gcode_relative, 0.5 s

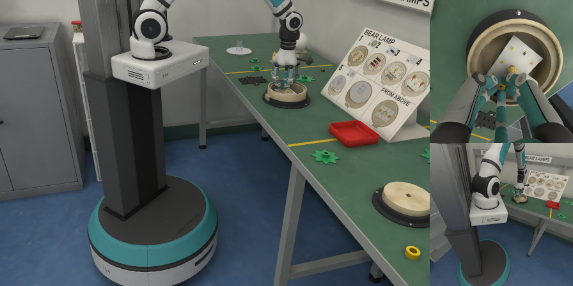R 421 370 848, 0 0 -100, -85 -53 0, 15, tips 0 -15 146, 13 -5 146, 9 12 146, -9 12 146, -15 -5 146. Base. Camera 971 -932 1387, -48 71 -51, 82 57 2

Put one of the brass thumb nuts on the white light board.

G91 G1 X0.0 Y0.0 Z0.0 A0.0 B0.0 C0.0 S20.1
M100 (thumb) 0.0 -2.8 0.3
M100 (index) 4.4 -1.2 0.3
M100 (middle) 2.5 3.4 0.3
M100 (ring) -3.0 4.2 0.5
M100 (little) -3.8 -0.9 0.3
